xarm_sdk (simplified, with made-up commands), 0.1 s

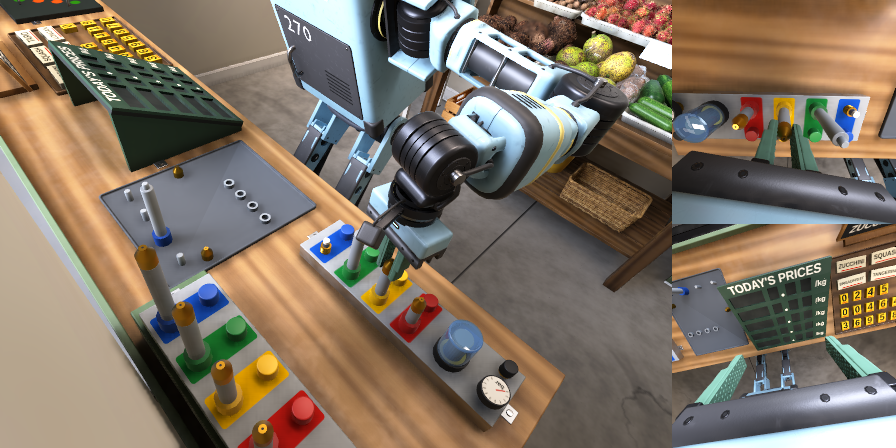R 438 -193 374, 0 0 -100, 0 -100 0, 110. L 407 526 124, 0 0 -100, -20 -98 0, 19. Base. Camera 739 676 575, -53 -43 -73, -72 68 12
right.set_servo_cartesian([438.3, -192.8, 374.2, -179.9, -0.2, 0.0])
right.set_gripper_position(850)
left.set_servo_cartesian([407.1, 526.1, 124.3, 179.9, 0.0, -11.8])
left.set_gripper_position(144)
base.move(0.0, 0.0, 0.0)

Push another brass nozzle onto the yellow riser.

right.set_servo_cartesian([438.3, -192.9, 373.9, -179.9, -0.2, 0.0])
left.set_servo_cartesian([406.8, 525.2, 124.3, 179.8, 0.1, -11.8])
left.set_gripper_position(229)
base.move(0.1, 0.0, 0.0)
